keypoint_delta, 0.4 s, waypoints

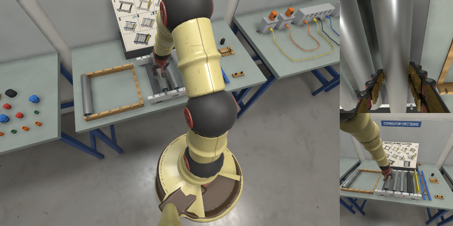R -68 799 693, -12 91 39, -96 0 -29, 47. Base. Camera 902, 0 90 44, 100 0 0

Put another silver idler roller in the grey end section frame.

R500516498488499498507499503 B500500500
